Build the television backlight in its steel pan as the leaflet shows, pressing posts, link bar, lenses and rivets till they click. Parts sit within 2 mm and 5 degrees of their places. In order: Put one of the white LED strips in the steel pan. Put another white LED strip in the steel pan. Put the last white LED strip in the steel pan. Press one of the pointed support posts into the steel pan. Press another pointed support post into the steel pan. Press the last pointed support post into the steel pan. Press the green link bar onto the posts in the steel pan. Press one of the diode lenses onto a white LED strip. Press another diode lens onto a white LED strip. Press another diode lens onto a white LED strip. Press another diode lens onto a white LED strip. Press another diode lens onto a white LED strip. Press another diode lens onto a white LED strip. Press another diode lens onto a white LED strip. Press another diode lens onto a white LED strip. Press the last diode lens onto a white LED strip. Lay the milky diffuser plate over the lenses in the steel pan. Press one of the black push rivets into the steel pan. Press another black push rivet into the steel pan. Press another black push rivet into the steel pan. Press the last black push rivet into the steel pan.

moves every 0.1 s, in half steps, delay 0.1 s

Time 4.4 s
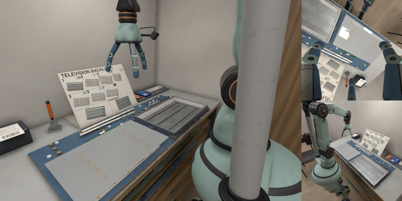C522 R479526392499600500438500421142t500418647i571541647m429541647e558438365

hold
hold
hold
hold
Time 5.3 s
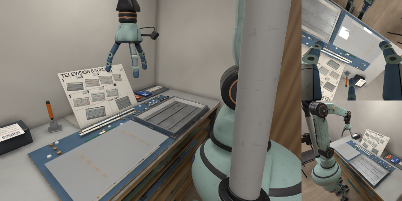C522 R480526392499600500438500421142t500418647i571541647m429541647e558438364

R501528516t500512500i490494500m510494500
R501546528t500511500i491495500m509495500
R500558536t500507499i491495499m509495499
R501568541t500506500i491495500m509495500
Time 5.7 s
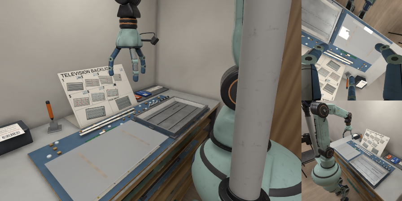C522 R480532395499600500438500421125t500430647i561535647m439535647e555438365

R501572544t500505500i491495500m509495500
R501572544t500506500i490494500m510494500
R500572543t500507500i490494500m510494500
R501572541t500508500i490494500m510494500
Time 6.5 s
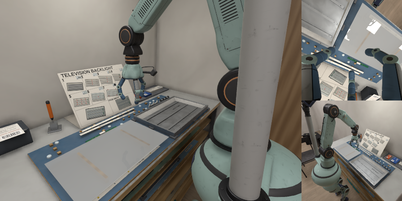C522 R480564414500600500438500421078t500447647i538522645m462522645e535445378

R500560536t500511494i490495490m510495490
R502544527t500512491i491495494m509495494
R502528517t500512488i491495498m509495498
R501514508t500513491i490494500m510494500
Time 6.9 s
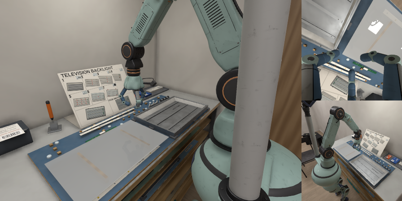C522 R480576422500600500438500421050t500460642i525515633m475515633e527450387

Ri496497500m504497500
Rt500507498i496497500m504497500
Rt500505499
Rt500505500i498499500m502499500
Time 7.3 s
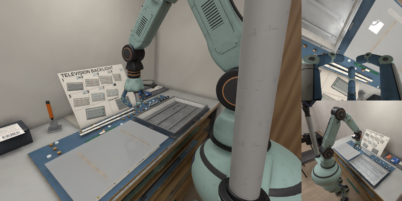C522 R480578423499600500438500421030t500473633i518510633m482510633e526451388

Rt500504500
Rt500503499i498499499m502499499
Rt500507497i492496495m508496495
Rt500502499i497499499m503499499
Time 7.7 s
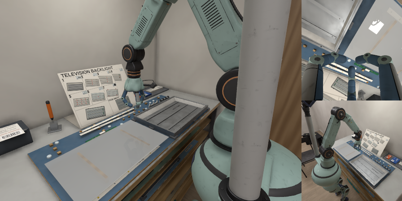C522 R480578423499600500438500421022t500478632i515509632m485509632e527451388

Rt500506497i493496495m507496495
R497500500t500500502i504502503m496502503
R485500509
R471500518
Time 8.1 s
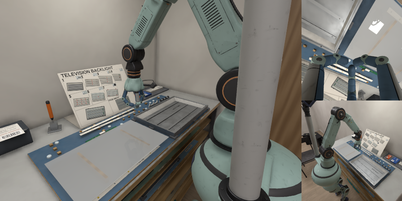C522 R480578423499600500438500421011t500483630i510506629m490506629e526451388

R448500531
R430500542
R417502552
R413504554
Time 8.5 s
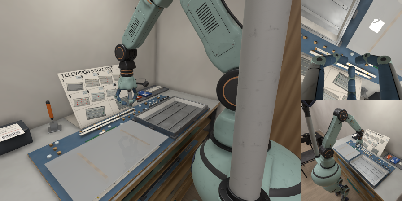C522 R469578430500600500438500421019t500482633i515509633m485509633e520456392

R417514552
R429528543
R447542532
R466548521
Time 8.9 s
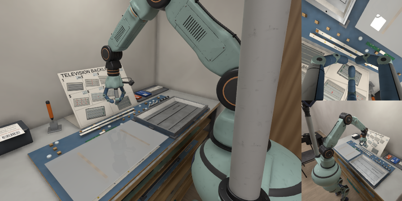C522 R450582441500600500438500421019t500482633i515509633m485509633e507471400

R480550512
R491548505
R496542502
R499536502
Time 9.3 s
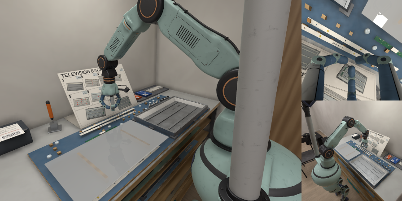C522 R446592444500600500438500421019t500482633i515509633m485509633e503477403

R500532500
R500526500500502500500
R501516498
hold
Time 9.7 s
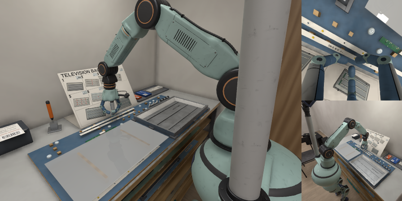C522 R446599444500600500438500422019t500482633i515509633m485509633e501481405

hold
hold
hold
R500508500
R500518500
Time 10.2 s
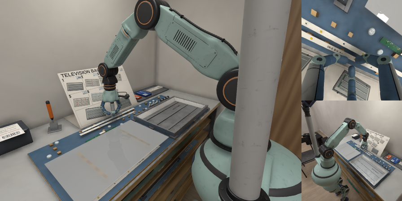C522 R446600444500600500438500422019t500482633i515509633m485509633e501482405

R500522500
R500520500
R500518500
R500512500
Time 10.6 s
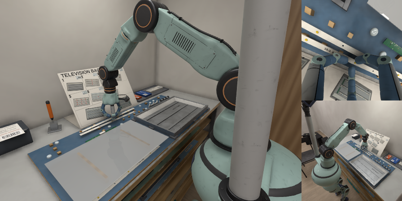C522 R446604444500600500438500422019t500482632i515509633m485509633e499485406

R500510500500498500500
hold
R501508498500500500500
Rt500497503
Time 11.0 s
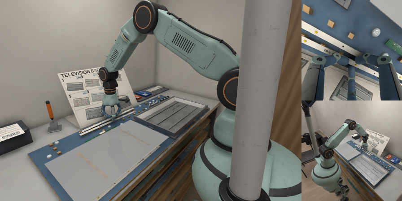C522 R446605444500600501438500421018t500483630i515509633m485509633e499485406

Rt500497504
Rt500502503i496498500m504498500
hold
Rt500503502
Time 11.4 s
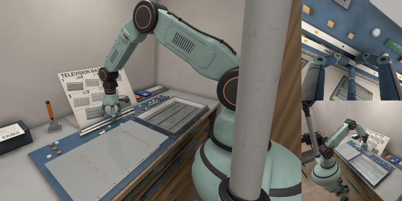C522 R446605444500600501438501421015t500485631i514508633m486508633e499485406

Rt500498501i499499498m502499498
Rt500499500i497498497m504498497
hold
R500506500
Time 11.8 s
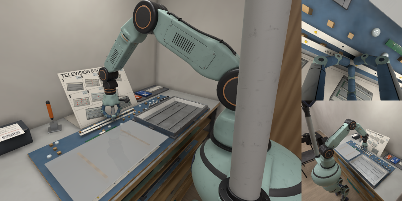C522 R446605444499600501438500422012t500486630i512506632m488506632e499485406

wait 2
R500498500
R500488500
R500476500m504499498
R501468498
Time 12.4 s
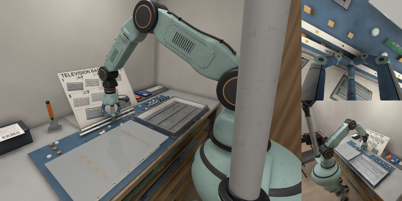C522 R446603444500600501438500422012t500486630i512506632m488506632e500484406

R503458500500502500500
R510452500500506500500
R534458501500526500500
R563470501500546500500
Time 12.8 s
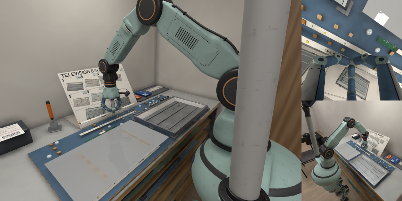C522 R448594444499600501435500424011t500486630i512506632m488506632e503478404

R583484501500560500500
R593494501497568500500
R594500502497572500500
R593500504498574499500
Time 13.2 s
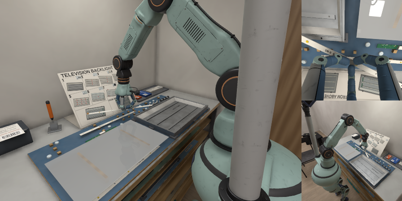C522 R467591444498600500407499463011t500486630i512506632m488506632e512468403

R592500505498576499500
R587500509500576500500
R577500514500574500500
R568500520498576499500
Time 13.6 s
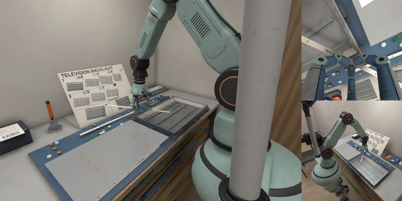C522 R486591446498600501402498520011t500486630i512506632m488506632e522462403

R554500524498576499500
R548500530498576499500
R541500532498574499500
R536500535498576499500
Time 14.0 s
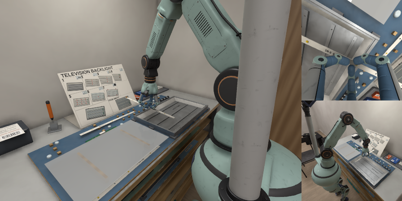C522 R498591452498600500429499571011t500486630i512506632m488506632e528460406

R532500537500576500500
R530500536500576500500
R533500536498576499500
R533500536497576500500
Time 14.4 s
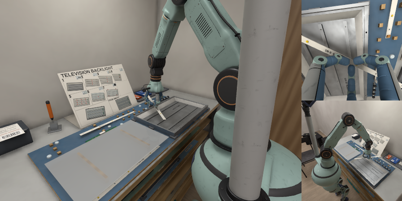C522 R506591460498600500481500598011t500486630i512506632m488506632e531461410

R534500534499576502500
R537502534500578500500
R534506531498572499500
R531516529498566499500
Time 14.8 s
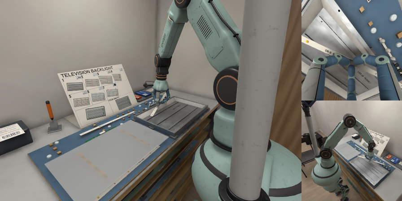C522 R513591468497600500538501593011t500486630i512506632m488506632e535463414

R520530520500544500500
R508536509500518500500
R504536501500506500500m503499498
R502528501t500499501i498500499m502500499
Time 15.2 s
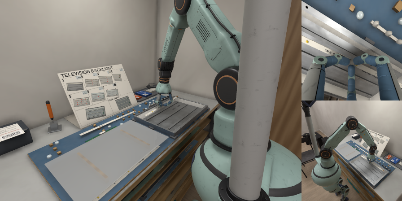C522 R517599471497600500562502579011t500486630i512506632m488506632e536468420

R500516500501500498500
hold
R500500500500500500500
hold
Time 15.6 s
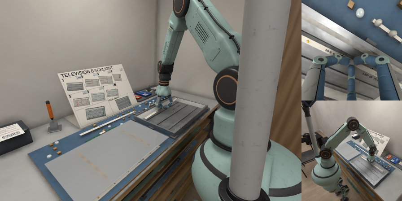C522 R517601471497600500562502579012t500486631i512506632m488506632e535469421

hold
R498506499499502502500
R498510499498502503500
R500512500496502502500
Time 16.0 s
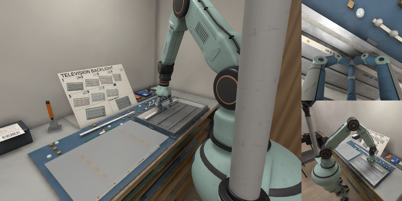C522 R517602471496600499563503578012t500486631i512506632m488506632e535470422

R500512500496504502500
R500508500499502502500
hold
hold
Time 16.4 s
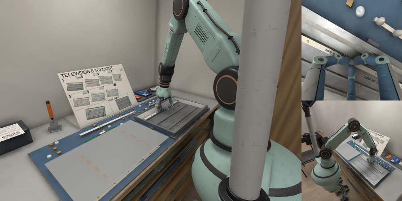C522 R517604471495600497564505577012t500486631i512506632m488506632e535471423

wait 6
R500504500
R500508500
R500510500
R500512500
